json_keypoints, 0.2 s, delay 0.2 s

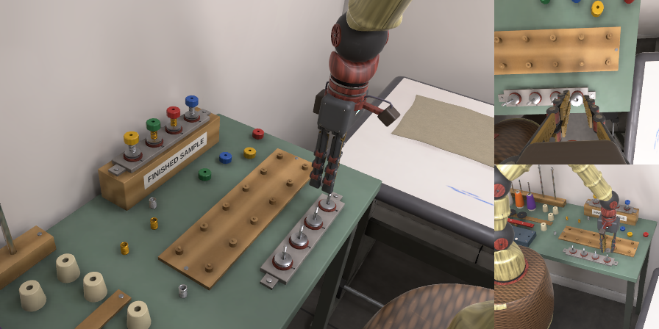R 381 -328 84, 0 0 -100, 4 -100 0, 28. Camera 147 349 623, 42 -68 -60, -82 -57 7
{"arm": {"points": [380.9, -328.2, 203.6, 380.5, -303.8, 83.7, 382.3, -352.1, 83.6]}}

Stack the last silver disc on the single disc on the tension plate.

{"arm": {"points": [367.9, -328.3, 200.1, 367.0, -307.2, 80.1, 368.2, -349.5, 80.1]}}
